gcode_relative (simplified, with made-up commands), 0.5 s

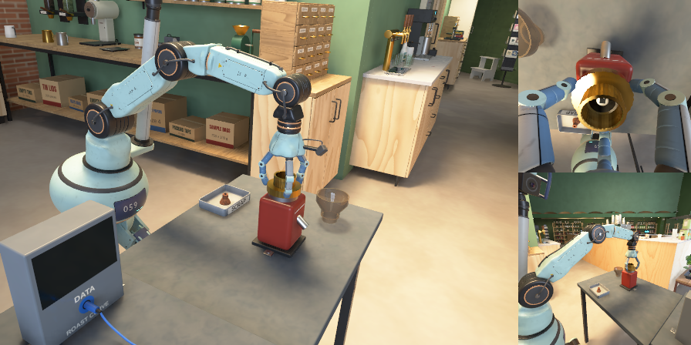R 614 2 184, 0 0 -100, -40 -91 0, 84, tips 0 -53 147, 41 24 146, -44 24 147. Base. Camera 1003 -848 626, -44 80 -40, 86 50 5

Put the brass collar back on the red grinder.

G91 G1 X-2.4 Y1.4 Z-0.4 A0.4 B-0.1 C-46.4 S69.6
